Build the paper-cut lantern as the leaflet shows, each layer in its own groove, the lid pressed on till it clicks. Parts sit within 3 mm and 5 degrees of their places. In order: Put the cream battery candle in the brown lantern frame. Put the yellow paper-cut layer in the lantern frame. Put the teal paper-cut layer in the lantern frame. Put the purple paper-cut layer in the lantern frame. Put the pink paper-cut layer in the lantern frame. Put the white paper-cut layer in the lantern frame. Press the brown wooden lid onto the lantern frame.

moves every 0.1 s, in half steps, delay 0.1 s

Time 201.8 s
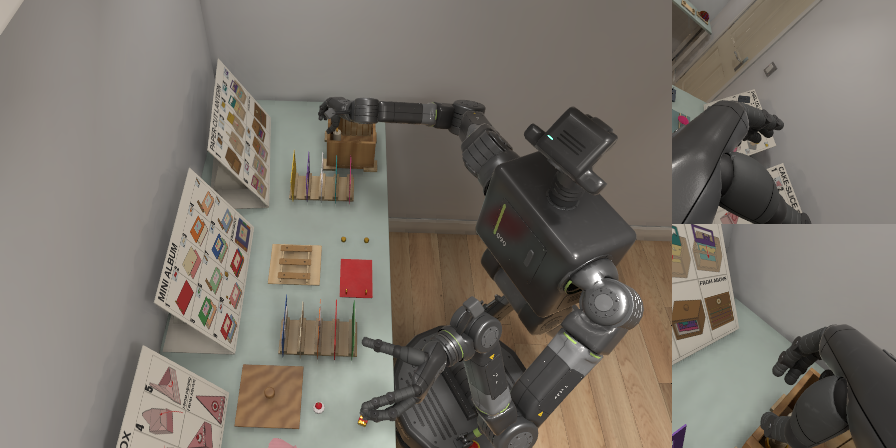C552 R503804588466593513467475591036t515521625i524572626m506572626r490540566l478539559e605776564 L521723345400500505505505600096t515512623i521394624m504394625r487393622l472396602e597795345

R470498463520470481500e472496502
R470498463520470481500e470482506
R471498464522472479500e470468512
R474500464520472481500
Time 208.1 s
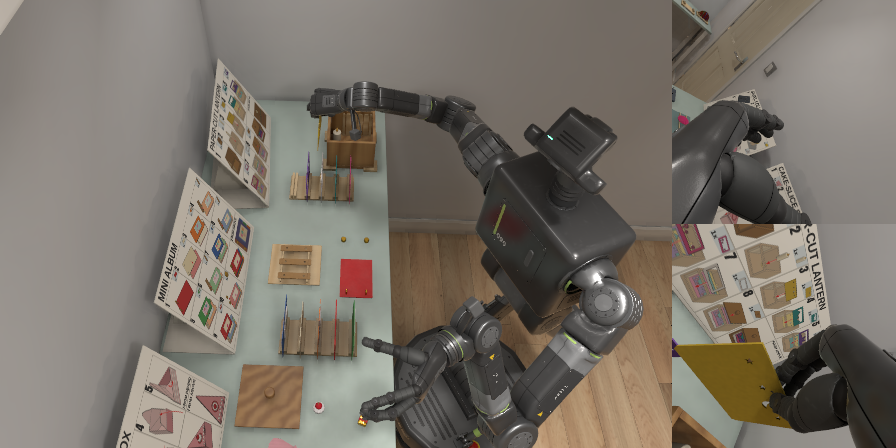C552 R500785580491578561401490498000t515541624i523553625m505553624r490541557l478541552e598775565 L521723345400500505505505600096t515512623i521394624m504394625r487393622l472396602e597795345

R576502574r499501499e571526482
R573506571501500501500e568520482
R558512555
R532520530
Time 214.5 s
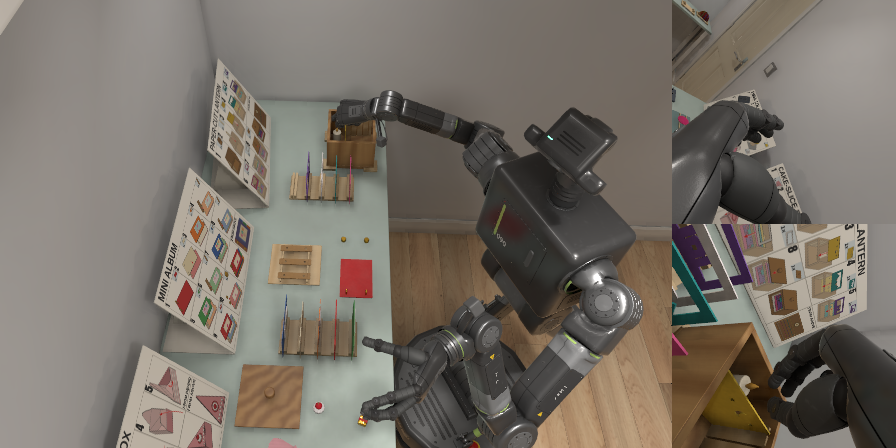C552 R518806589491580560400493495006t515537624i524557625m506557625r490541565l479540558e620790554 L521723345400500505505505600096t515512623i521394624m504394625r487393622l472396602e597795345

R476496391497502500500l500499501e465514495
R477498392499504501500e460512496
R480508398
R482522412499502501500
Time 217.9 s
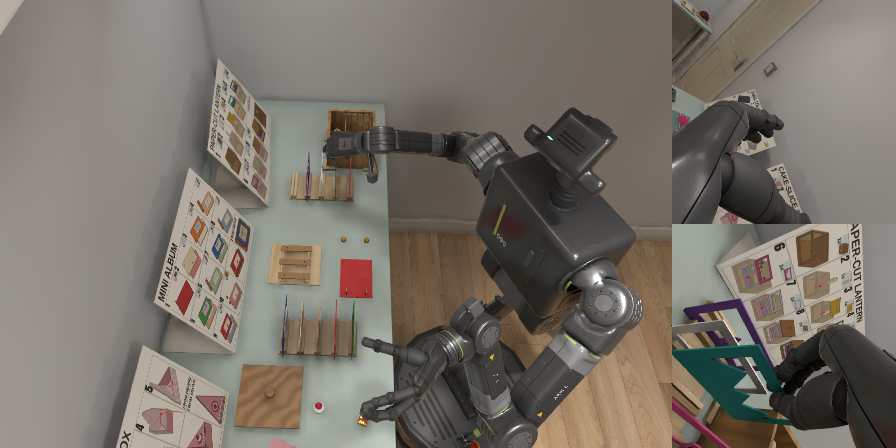C552 R510805554492581559400491498000t515542624i524553625m506554625r490541562l479539556e605795553 L521723345400500505505505600096t515512623i521394624m504394625r487393622l472396602e597795345

R511412529
R518444563r500501497l500501498
R528476590
R530492598
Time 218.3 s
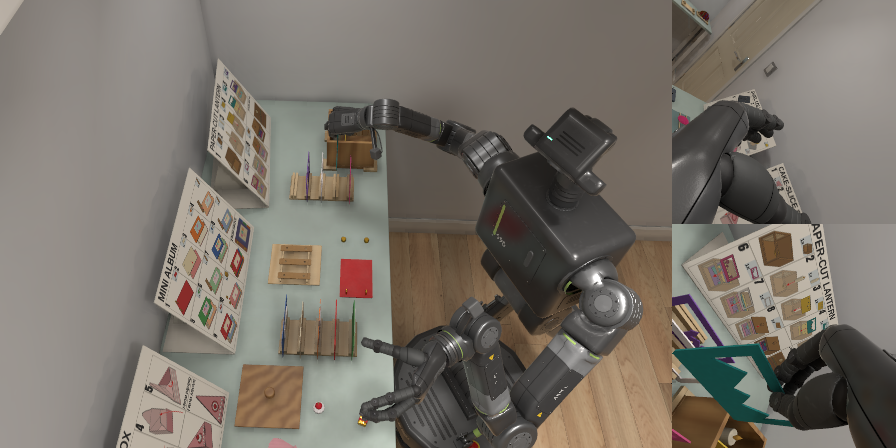C552 R512786558492581558400491498000t515542624i523554625m506554625r490540559l479540554e601791556 L520723345400500505505505600096t515512623i521394624m504394625r487393622l472396602e597795345

R532498600t502520492r500501498l500501498
R532500600
R530502595
R529506591
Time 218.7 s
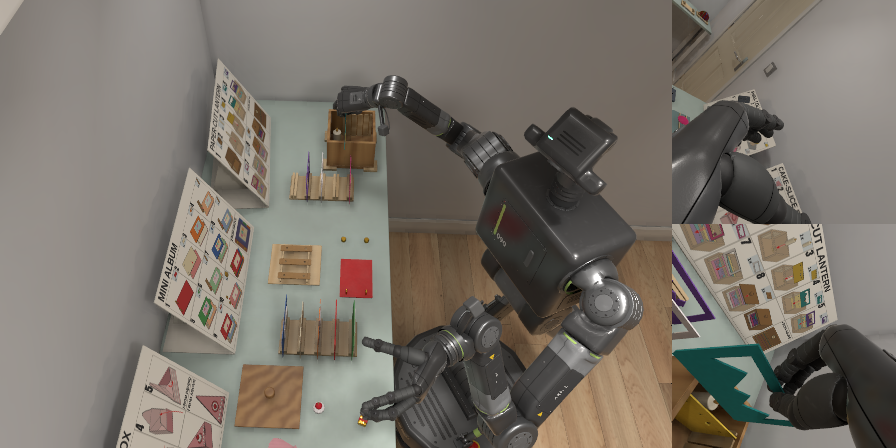C552 R518785579492581558400491498000t515542624i523554625m506554625r490542557l478541552e608792554 L521723345400500505505505600096t515512623i521394624m504394625r487393622l472396602e597795345

R521514571
R513522540
R505520514
hold
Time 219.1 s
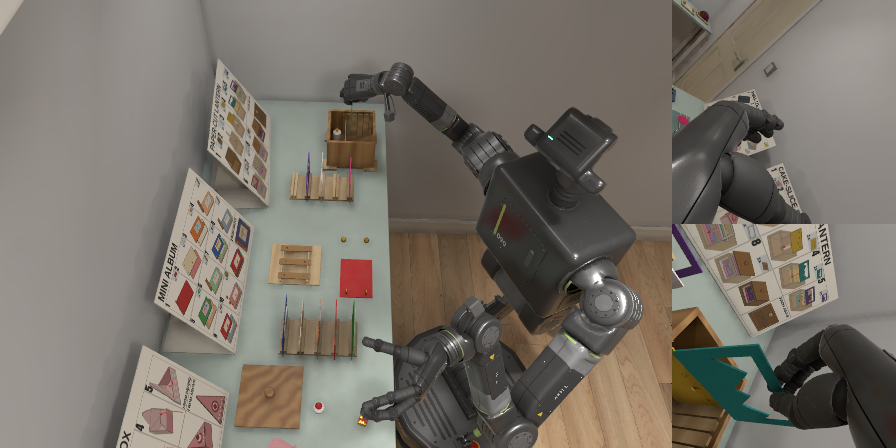C552 R524788597492581558400491498000t515542624i523554625m506554625r490542556l478541551e612793553 L521723345400500505505505600096t515512623i521394624m504394625r487393622l472396602e597795345

hold
hold
hold
hold
R499502496
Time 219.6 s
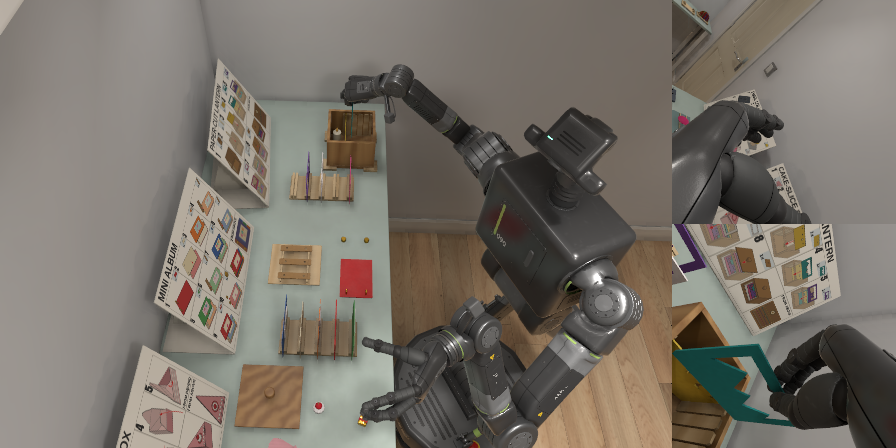C552 R524790597492581559400491498000t515542624i523554625m506554625r490542556l478541551e613794553 L521723345400500505505505600096t515512623i521394624m504394625r487393622l472396602e597795345

R500506497499498501500
R502510496
R500510497
R500510497
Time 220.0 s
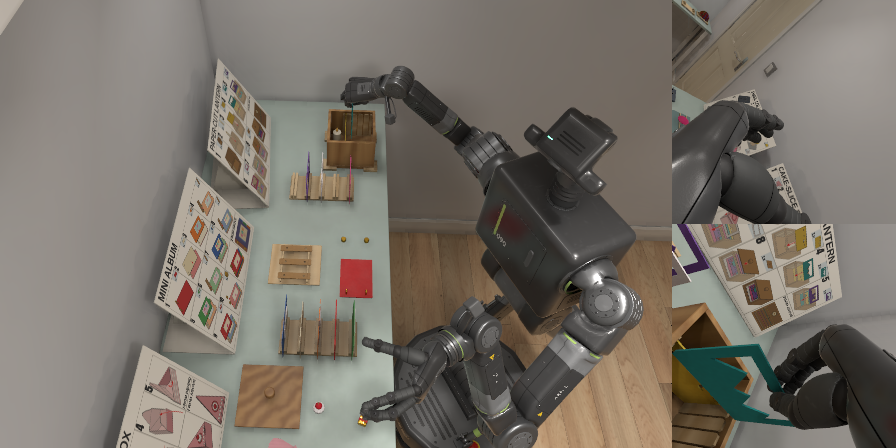C552 R524792597491581558400491497000t515542624i523554625m506554625r490542556l478541551e614794552 L521723345400500505505505600096t515512623i521394624m504394625r487393622l472396602e597795345

R500510497
R500510497
R499510499
R499510499
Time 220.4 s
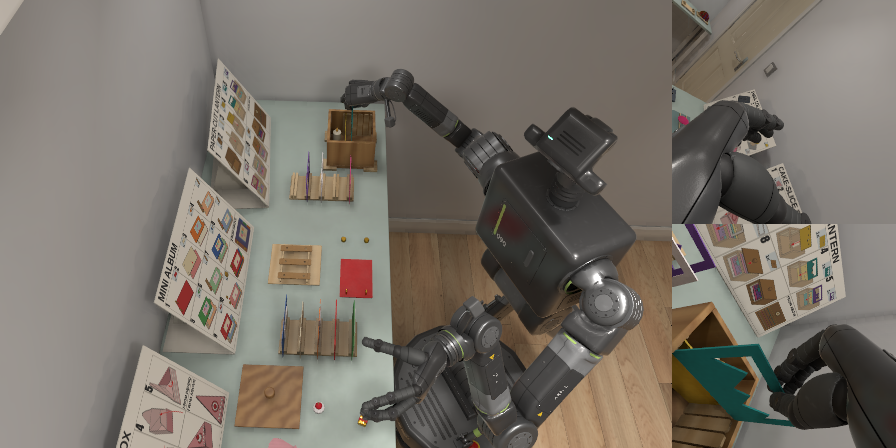C552 R524794597491581558400491497000t515542624i523554625m506554625r490542556l478541551e615796551 L521723345400500505505505600096t515512623i521394624m504394625r487393622l472396602e597795345

R500510497
R500506497
R500502497
hold
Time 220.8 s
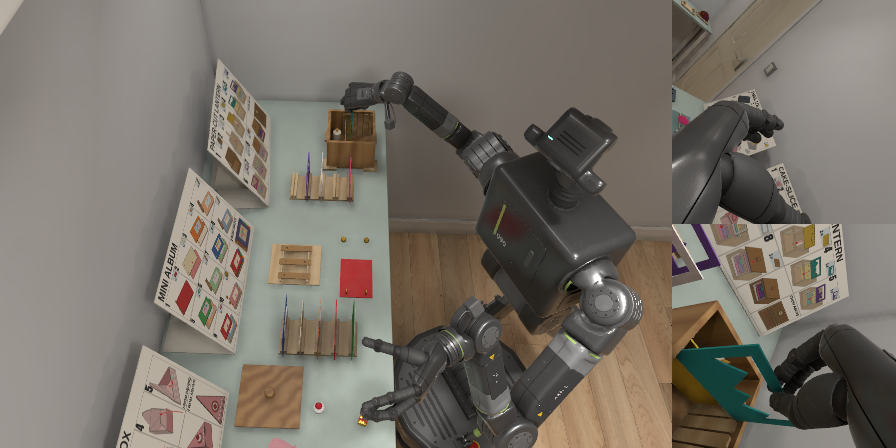C552 R524796597491581558400491497000t515542624i523554625m506554625r490542556l478541551e615796550 L521723345400500505505505600096t515512623i521394624m504394625r487393622l472396602e597795345

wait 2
R499508499
R499520499
R500540497
R499552496
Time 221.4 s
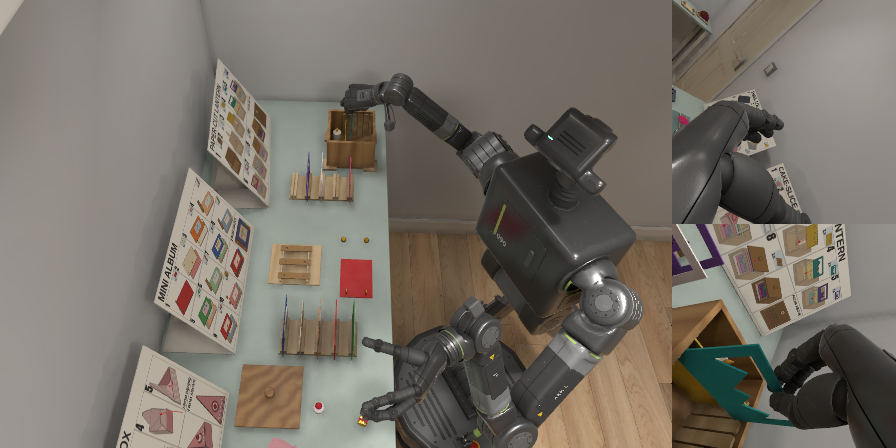C552 R524798597491581558400491497000t515542624i523554625m506554625r490542556l478541551e616797549 L521723345400500505505505600096t515512623i521394624m504394625r487393622l472396602e597795345

R499560496
R499556499
R500550497
R500538497
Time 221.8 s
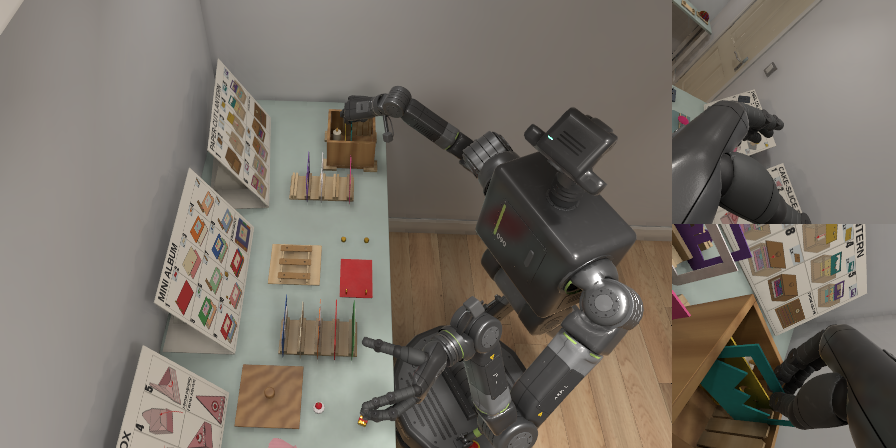C552 R524810597491581558400491498000t515542624i523554625m506554625r490542556l478541551e618801544 L521723345400500505505505600096t515512623i521394624m504394625r487393622l472396602e597795345

R500528497
R500522497
hold
hold
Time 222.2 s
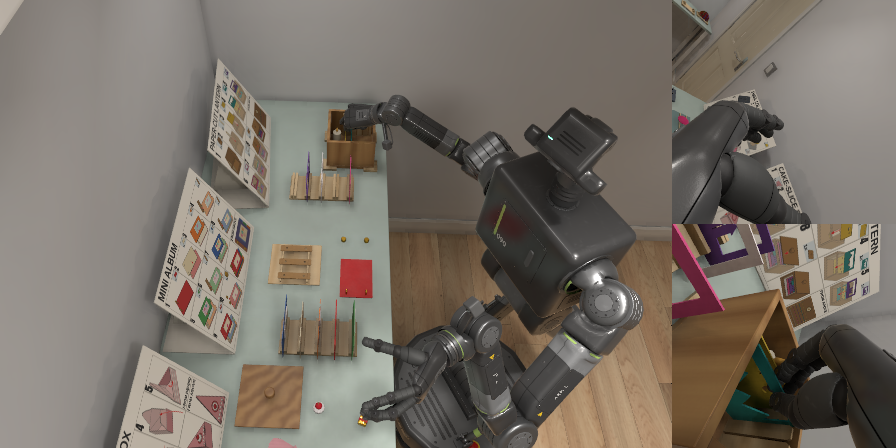C552 R524817597491581558400491497000t515542624i523554625m506554625r490542556l478541551e619803542 L521723345400500505505505600096t515512623i521394624m504394625r487393622l472396602e597795345

R499498499
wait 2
Rt501510497i499495498m500495498
R500496497t501500500i500499500m500499500
Rt500499500i500501500m500501500
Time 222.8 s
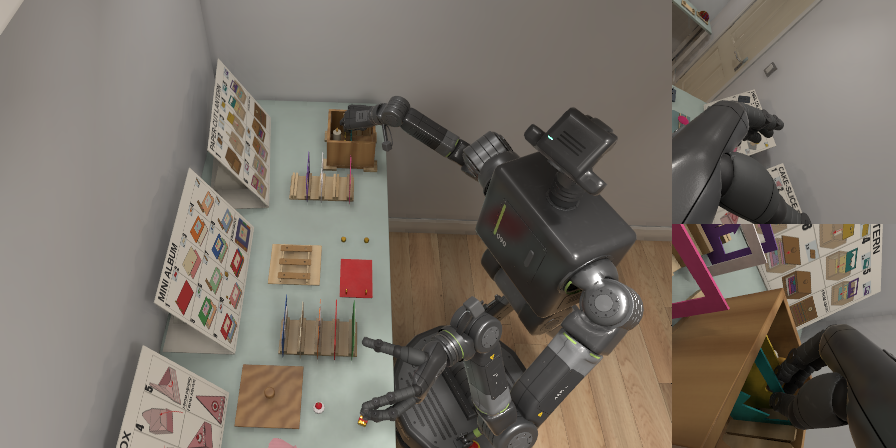C552 R524818597491581558400491497000t515542624i523554625m506554625r490542556l478541551e619804541 L521723345400500505505505600096t515512623i521394624m504394625r487393622l472396602e597795345

Rt500499500i500502500m500502500
Rt500499499i500502499m500502499
Rt500498500i500503500m500503500
Rt500498500i500504500m500502500
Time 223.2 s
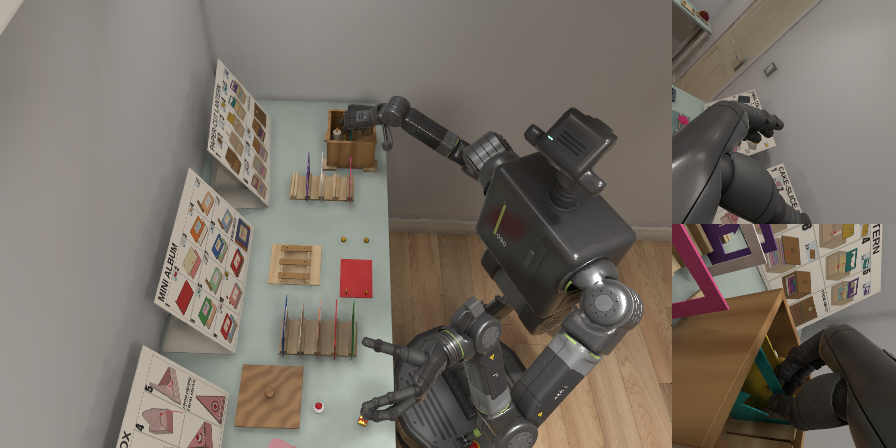C552 R524818597491581558400491497001t515540625i523555625m506556625r490542556l478541551e619804541 L521723345400500505505505600096t515512623i521394624m504394625r487393622l472396602e597795345

hold
Rm500499500
R499496499i500504501
R499492499
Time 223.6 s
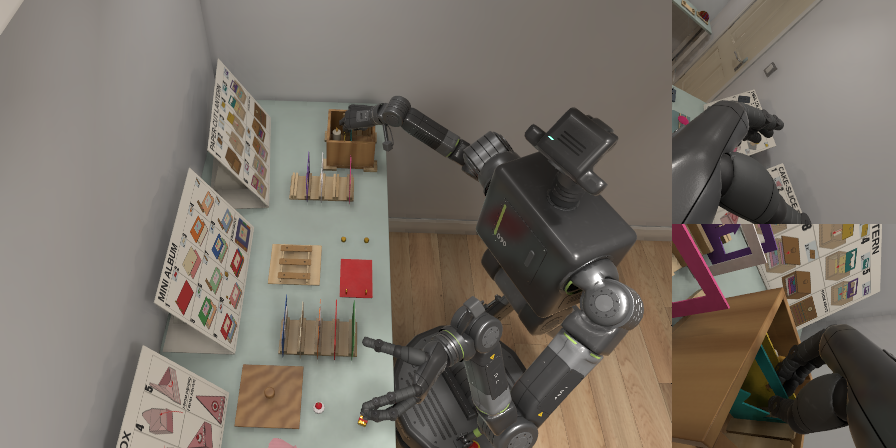C552 R525818597491581558400490497004t515538624i523557625m506558625r490542556l478541551e619803541 L521723345400500505505505600096t515512623i521394624m504394625r487393622l472396602e597795345

R500488497
R499470496
R496442493i500499500
R482434476t500498500i500497500r500499502l500499501
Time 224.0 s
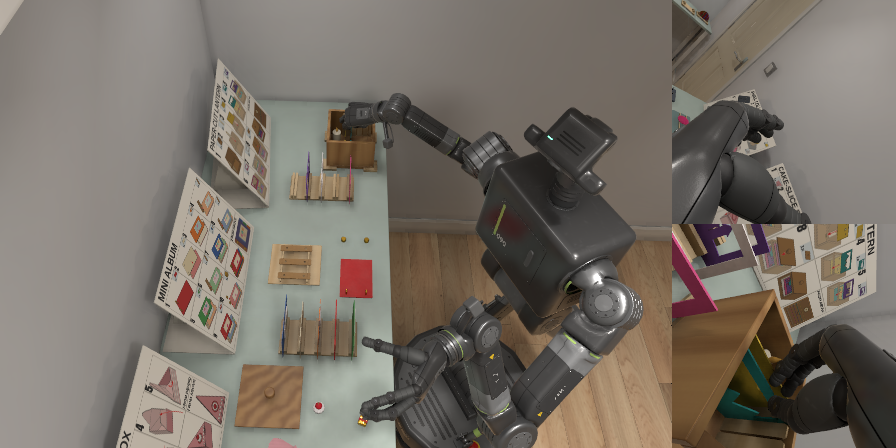C552 R524815597491581558400490497006t515538624i523560626m506557625r490542556l478541551e619803542 L521723345400500505505505600096t515512623i521394624m504394625r487393622l472396602e597795345

R459450448r500499504l500499503
R438474426l501497504
R426488416501500499500r500499506l501499505
R426496413
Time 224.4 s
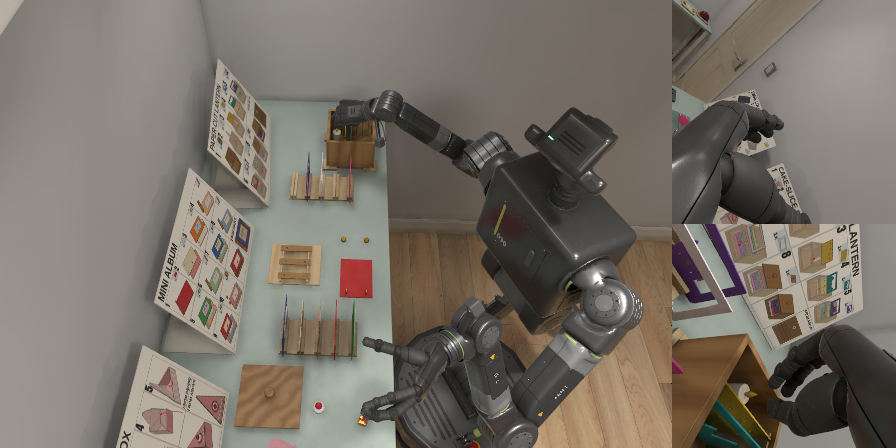C552 R515805586491581558400491497006t515536624i523557626m506557625r490541560l478539554e612801546 L521723345400500504504505600096t515512623i521394624m504394625r487393622l472396602e597795345

R427500412503500500500r500500504l500500502
R428498413503502500500r500500502l500500502
R427498415r500500502
R430504418503500500500l500500502
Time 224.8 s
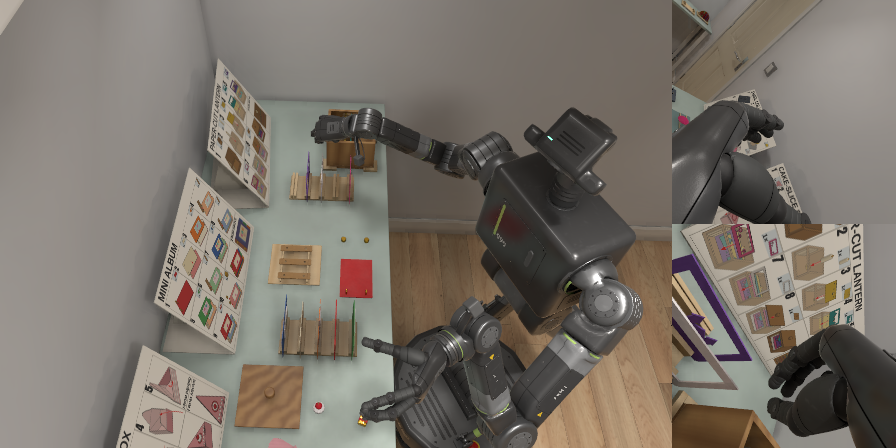C552 R500805569492580560400491498006t515536624i523557626m506557625r490540565l479539558e598803546 L521723345400500504504505600096t515512623i521394624m504394625r487393622l472396602e597795345

R437518425
R455528444
R475534468500500500500
R493526487
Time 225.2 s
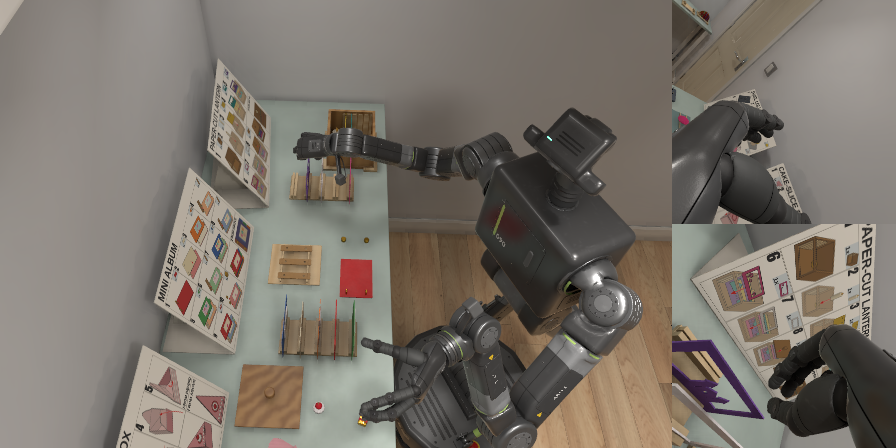C552 R488810556492579561400492498006t515536624i523557626m506557625r490540566l478539559e586803543 L520723345400500504504505600096t515512623i521394624m504394625r487393622l472396602e597795345

hold
R501500499
hold
hold
R501506499t500496500i501504500m500505500
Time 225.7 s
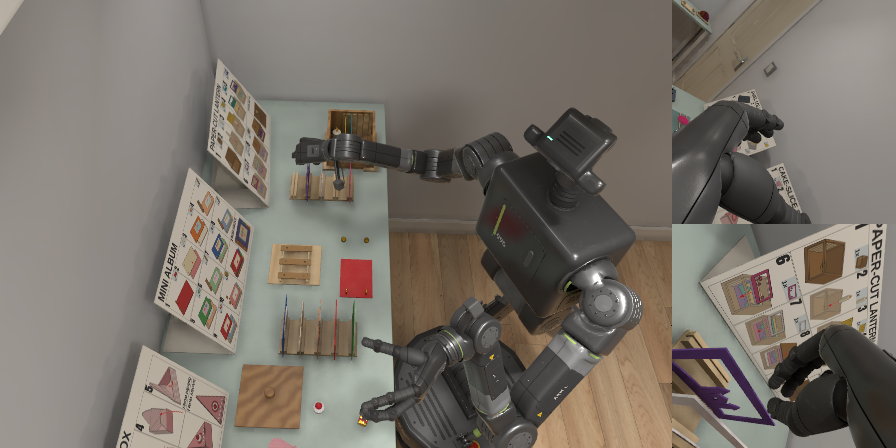C552 R488812555492579561400492498006t515536624i523557626m506557625r490540566l478539559e586805541 L520723345400500505505505600096t515512623i521394624m504394625r487393622l472396602e597795345

R501516499
R501526499
R501530499i500502500
R501526499
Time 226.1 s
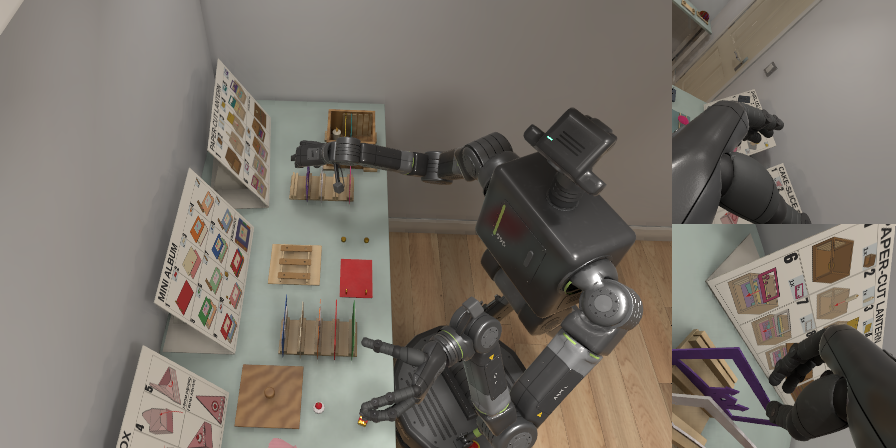C552 R488817555492579561400492498014t514532624i524561626m506562625r490540566l478539559e587805540 L520723345400500505505505600096t515512623i521394624m504394625r487393622l472396602e597795345

R500518497
R500510497
hold
hold
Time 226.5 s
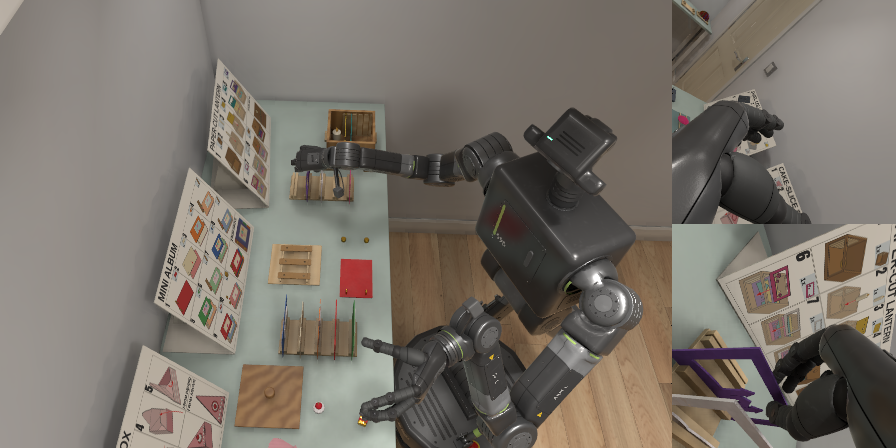C552 R488820555492579561400492498015t515532624i524562626m506562625r490540566l478539559e588807539 L520723345400500505505505600096t515512623i521394624m504394625r487393622l472396602e597795345

hold
hold
hold
R501496499
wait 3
Rt500506500i500494500m500495500
hold
Ri500494500m500495500
Rt500505500i500493500m500495500
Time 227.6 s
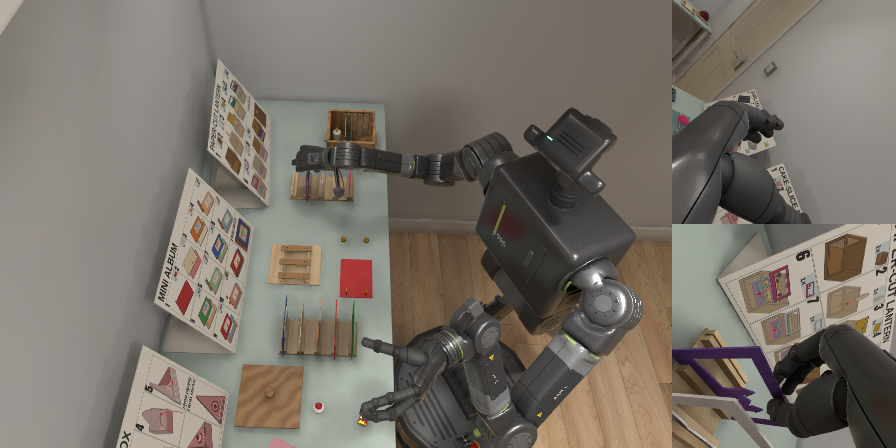C552 R488820555492579561400492498010t515535625i524559626m506560626r490540566l478539559e589807539 L520723345400500505505505600096t515512623i521394624m504394625r487393622l472396602e597795345

Rt500505500m500495500
Rt500505500m500495500
R501490499t501505498i499495498m500498498
R501476499t502513494i498492496m500495496r500500498l501501498
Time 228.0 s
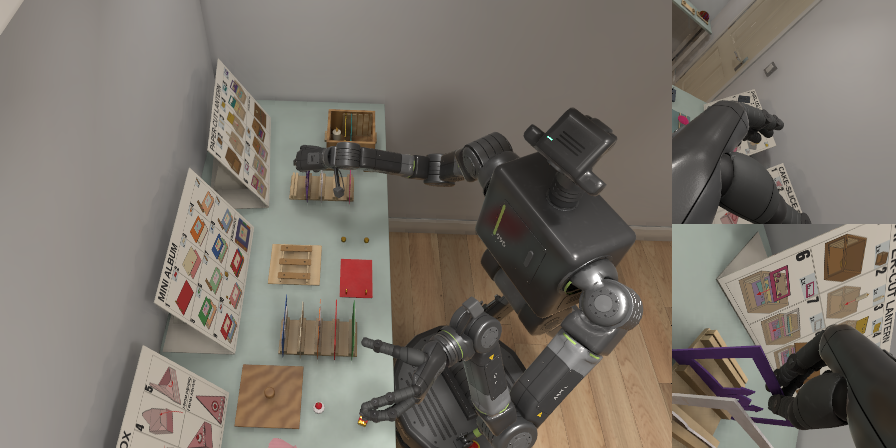C552 R488820555492579561400492498000t514539625i525553627m506554626r490540566l478539559e589807539 L520723345400500505505505600096t515512623i521394624m504394625r487393622l472396602e597795345

R501454499t503521491i497489495m499492495r500500497
R501432499t503521490l501501497
R501412499t503520492i496489496m499491496r500500497
R501398499r500500497l500500498e460462527
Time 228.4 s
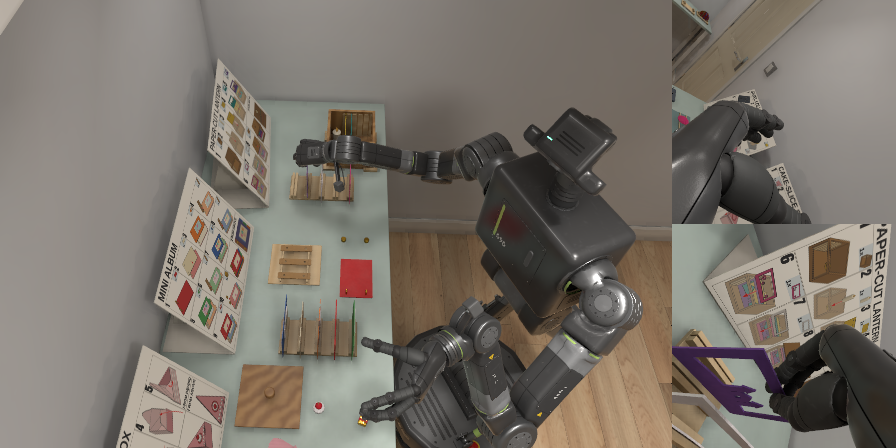C552 R488814555492579561400492498000t515541624i525552626m506553625r490540564l479540557e586805541 L520723345400500505505505600096t515512623i521394624m504394625r487393622l472396602e597795345

R504392502l500500498e457458530
R510392507r500500497l500500498e461456529
R526416525e485472522
R551448551r500501497l500501498
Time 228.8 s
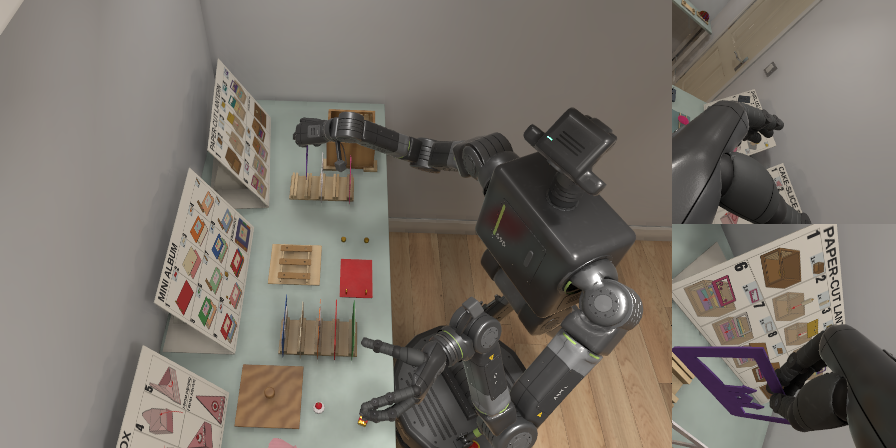C552 R489791556492579561400491498000t514541624i523552626m505553625r491540560l479540554e578797547 L520723345400500505505505600096t515512623i521394624m504394625r487393622l472396602e597795345

R571480568
R577494578
R576498577m500492496r499501498l500501498
R576500577
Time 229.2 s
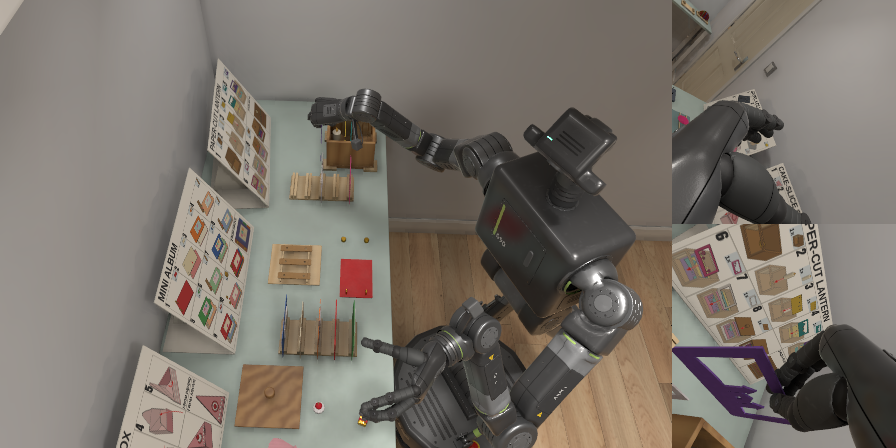C552 R501785569492579560400491498000t514541624i523552626m505553625r491541558l479541553e586798548 L520723345400500505505505600096t515512623i521394624m504394625r487393622l472396602e597795345

R575500575
R575500575r500502499
R573502574
R570504571
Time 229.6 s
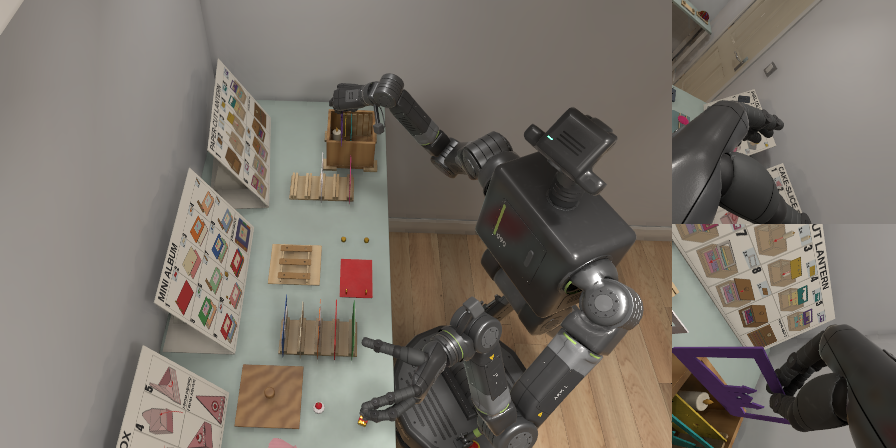C552 R517785585492579560400491498000t514541624i523552626m506553625r490542556l478542551e598801547 L521723345400500505505505600096t515512623i521394624m504394625r487393622l472396602e597795345

R555512555
R532522530
R512522510
hold
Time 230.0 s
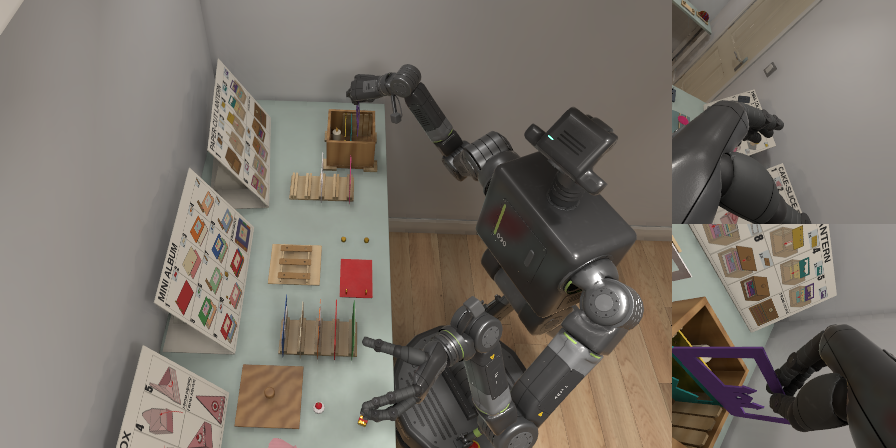C552 R529788597492579560400491498000t514541624i523552626m506553625r490543555l478542551e605803545 L521723345400500505505505600096t515512623i521394624m504394625r487393622l472396602e597795345

hold
hold
R499498499
hold
R497502497503502500500
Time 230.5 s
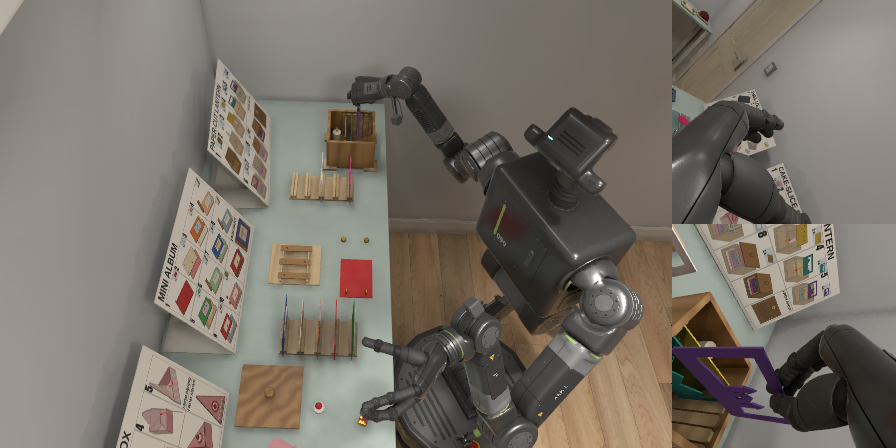C552 R529790597492579561400492498000t514541624i523552626m506553625r490543555l478542551e606804544 L521723345400500505505505600096t515512623i521394624m504394625r487393622l472396602e597795345

R497506497504504499500
R497510497
R497510497501502499500
R499510496
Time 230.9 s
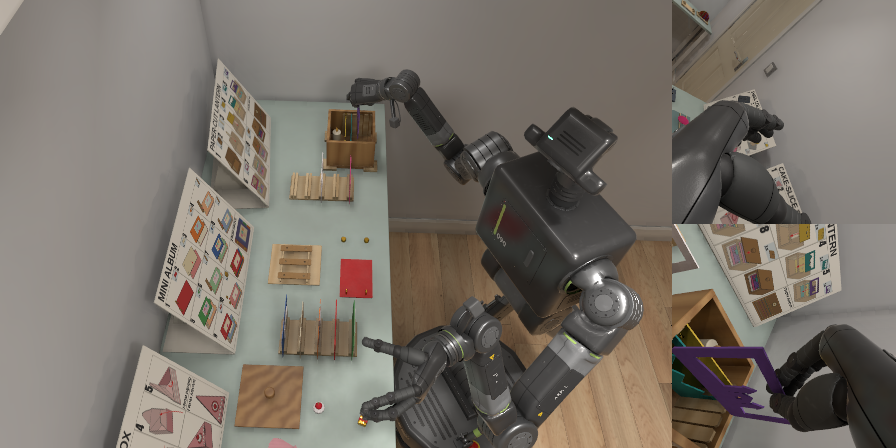C552 R529792597494578562400492500000t514541624i523552626m506553625r490543555l478542551e607804543 L521723345400500505505505600096t515512623i521394624m504394625r487393622l472396602e597795345

R500510497
R499510499501502499500
R499510499
R500508497
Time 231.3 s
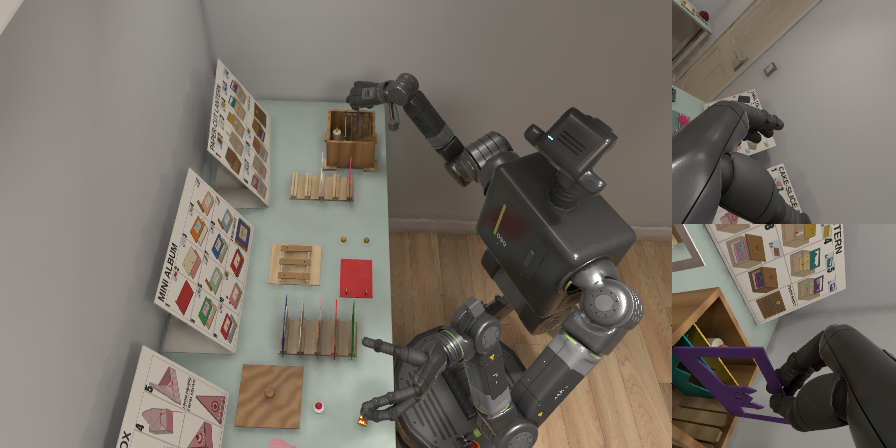C552 R529794597495578563400493501000t514541624i523552626m506553625r490543555l478542551e607805542 L521723345400500505505505600096t515512623i521394624m504394625r487393622l472396602e597795345

R500510497
R500510497
hold
R499500499
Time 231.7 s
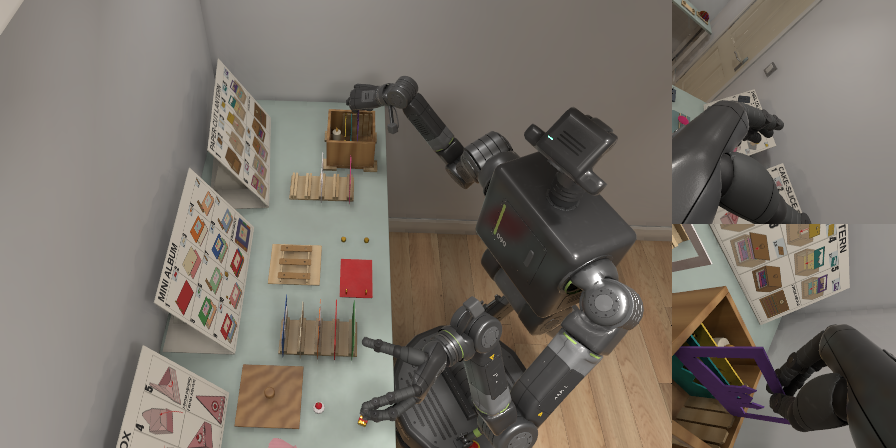C552 R529797597495578563400493501000t514541624i523552626m506553625r490543555l478542551e608806541 L521723345400500505505505600096t515512623i521394624m504394625r487393622l472396602e597795345

hold
hold
R500508497
R500520497
R500540497
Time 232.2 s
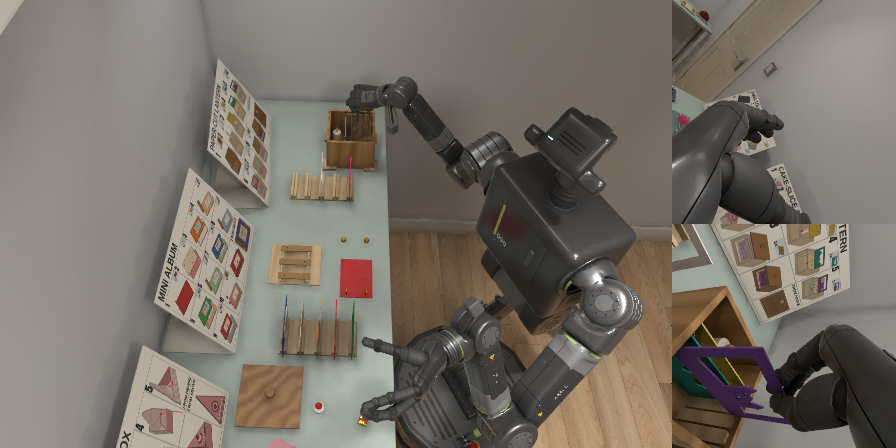C552 R529797597495578563400493501000t514541624i523552626m506553625r490543555l478542551e608807540 L521723345400500505505505600096t515512623i521394624m504394625r487393622l472396602e597795345

R500552497t502520491
R500560497
R500558497
R500548497
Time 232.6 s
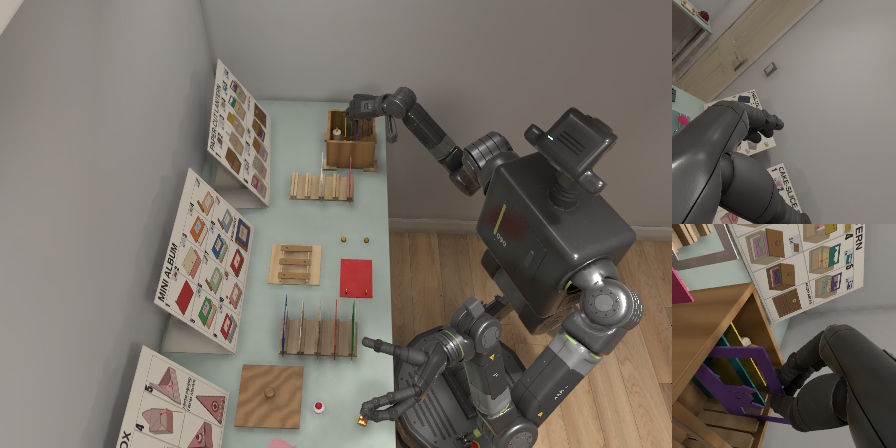C552 R529806597495578563400493501000t514541624i523552626m506553625r490543555l478542551e611810535 L521723345400500505505505600096t515512623i521394624m504394625r487393622l472396602e597795345

R500536497
R499528499
R499522499
hold
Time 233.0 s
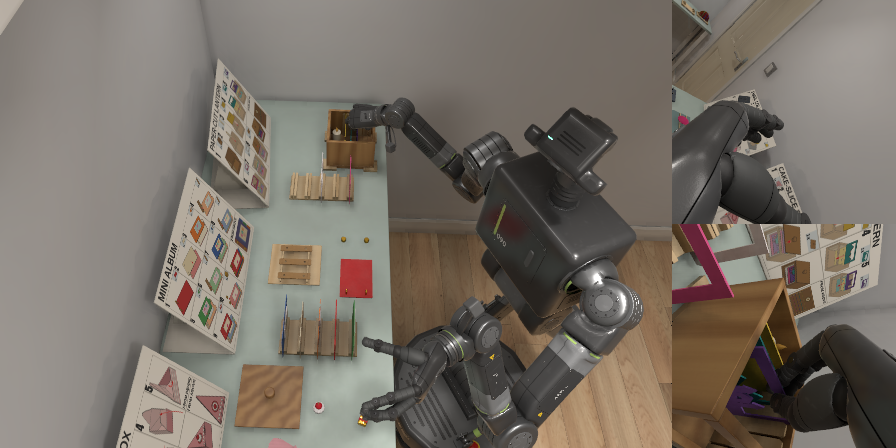C552 R529817597495578563400493501000t514541624i523552626m506553625r490543555l478542551e613812531 L521723345400500505505505600096t515512623i521394624m504394625r487393622l472396602e597795345

R500500497
hold
R500498497
hold
Rt501510496i499494498m500496498
Rt500499500i500499500m500499500
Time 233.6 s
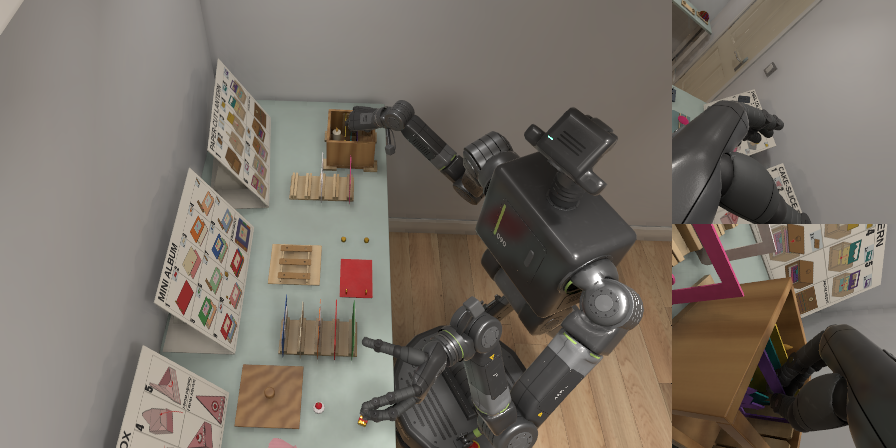C552 R529818597495578563400493501000t514541624i523552626m506553625r490543555l478542551e613813530 L521723345400500505505505600096t515512623i521394624m504394625r487393622l472396602e597795345

Ri500501500m500501500
R500496497t500499500i500503500m500502500
Rt500499500i500505501m500503500
Rt500498500i500502500m500503500
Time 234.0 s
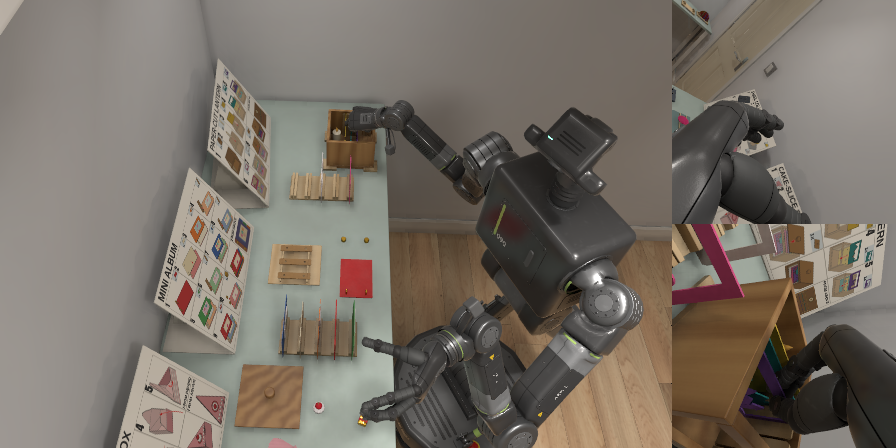C552 R529818597495578563400493501000t514538624i523553626m506555625r490543555l478542551e613813530 L521723345400500505505505600096t515512623i521394624m504394625r487393622l472396602e597795345

Ri500503499m500501500
Ri500504499
Rt500501500i500506499
Ri500505500
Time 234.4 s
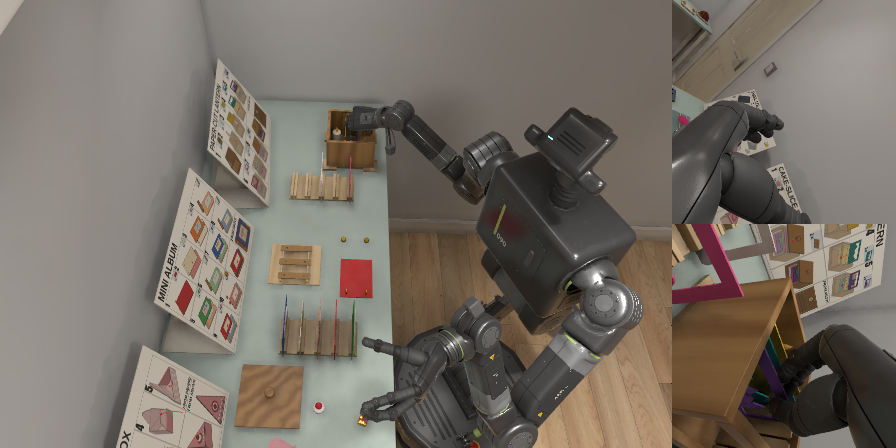C552 R529818597495578563400493501003t514537624i523554625m506556625r490543555l478542551e613813530 L521723345400500505505505600096t515512623i521394624m504394625r487393622l472396602e597795345

Ri500505501
R499498499
R499494499
R497488497i501504501
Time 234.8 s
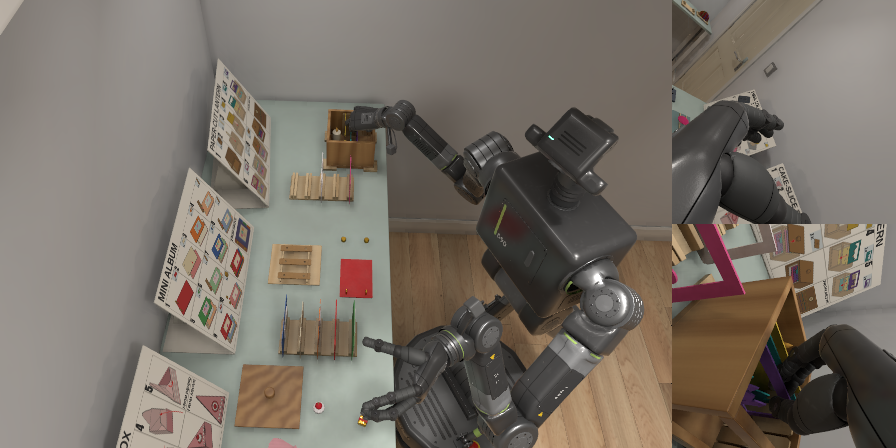C552 R529818597495578563400493501004t514538624i523556625m506558626r490543555l478542551e614812530 L521723345400500505505505600096t515512623i521394624m504394625r487393622l472396602e597795345

R496468496
R499442493m500498499
R495434472499500501500i500499500m500500499r500499501l500499501
R490450435t501499500i500499500m500501500r500499502e483506497
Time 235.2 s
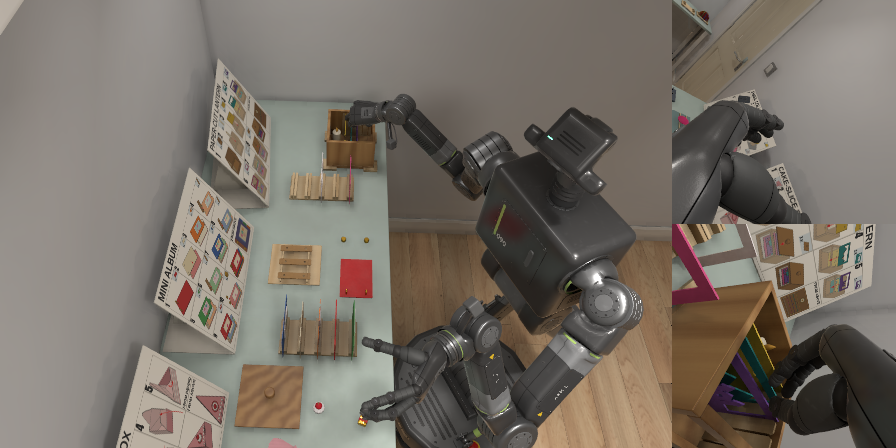C552 R529812597495578563400493501005t514538624i524559626m506556625r490543555l478542551e613811533 L521723345400500505504505600096t515512623i521394624m504394625r487393622l472396602e597795345

R484470405496498501500i500499499r500498506l501498505e484516477
R483488392t501498500i500499499r500499504l500499504e487520469
R481496391496498501500r500497505l501499506e488520464
R481500391494498500500m501500500r500498504e485520464
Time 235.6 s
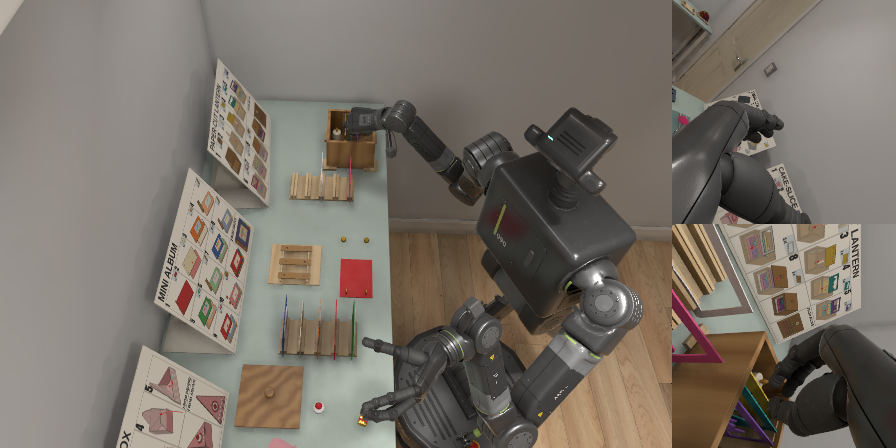C552 R526805577494579561400492500006t514537624i523558625m506557625r490541561l478540555e610813530 L521723345400500504504505600096t515512623i521394624m504394625r487393622l472396602e597795345

R483504395494498500500l501499503e485518461
R484516405496498501500r500500502e493520457
R489528428496498501500l500500501e504518458
R494532462497498500500r500501501l500500501
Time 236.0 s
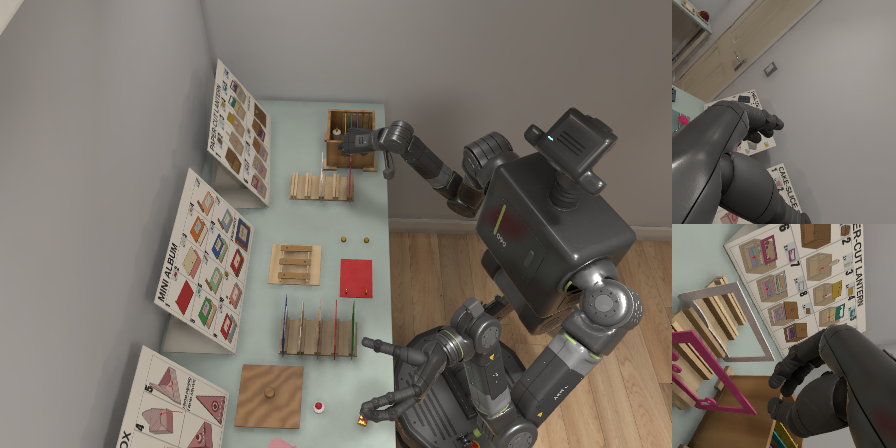C552 R522808557492581558400491499006t515536624i523558625m507557625r490539564l479539559e608818521 L520723345400500504504505600096t515512623i521394624m504394625r487393622l472396602e597795345

R498526486r500501501
R500514497
hold
Rr500500501
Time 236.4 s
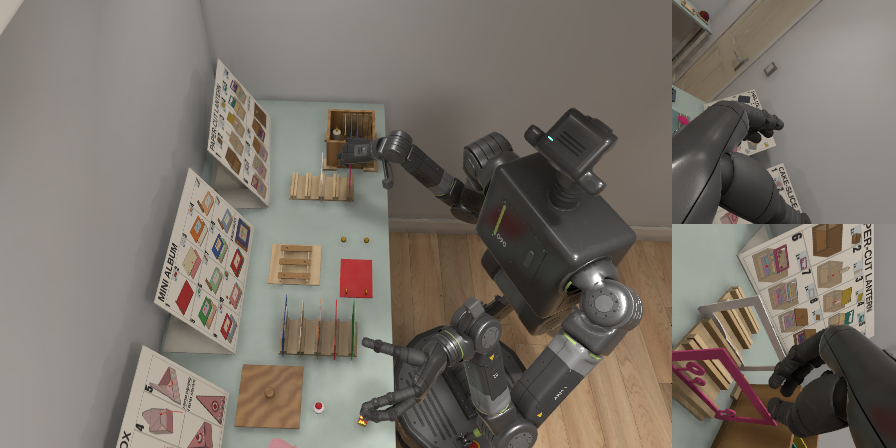C552 R522812554492581557400491498006t515536624i523558625m507557625r490540565l479539560e610819517 L521723345400500505505505600096t515512623i521394624m504394625r487393622l472396602e597795345

hold
R499500499t500497500i500503500m500504500
R499508499t500496500i500504500m500505500e508498503
R497516497e518494508
R500526497e528490512
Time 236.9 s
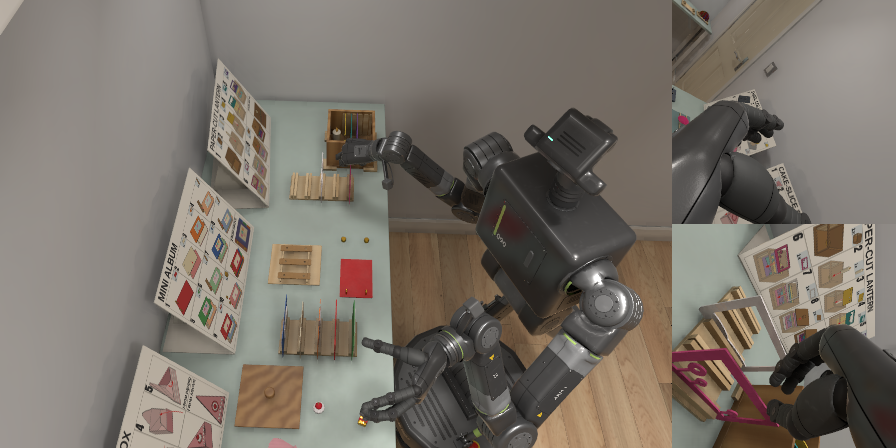C552 R521813554492582557400491498013t514533624i523561625m507561625r490540566l479539560e611819517 L521723345400500505505505600096t515512623i521394624m504394625r487393622l472396602e597795345

R500530497e527494505
R500528497e523496503
R499520499e517494506
R500512500e511494506
